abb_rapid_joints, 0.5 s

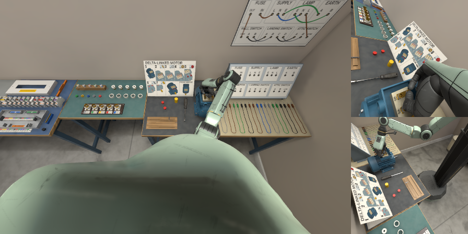R joints 11 35 73 32 -92 -61, 719 -5 190, -2 -3 -100, 56 83 -3, 0, tips 22 44 129, 25 67 131, 8 53 87, -14 49 78. Torso joints 752. Base. Camera 92 20 914, 46 15 -88, 31 -95 0
MoveAbsJ [10.7,35.2,72.5,32.0,-92.0,-61.1], vmax, fine, tool0;
g_MoveTo 0.0;
Set_thumb [22.4,43.5,128.8];
Set_index [24.9,67.0,130.8];
Set_middle [8.2,53.1,87.2];
Set_ring [-13.9,49.5,77.8];
Set_torso [751.7];
Set_base [0.0,0.0,0.0];

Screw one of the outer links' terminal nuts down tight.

MoveAbsJ [10.7,35.1,72.5,32.0,-91.9,-61.1], vmax, fine, tool0;
g_MoveTo 0.9;
Set_thumb [13.1,42.6,128.8];
Set_index [33.4,69.2,130.7];
Set_middle [8.2,53.1,86.5];
Set_ring [-13.9,49.5,77.9];
Set_base [-0.2,0.0,0.0];
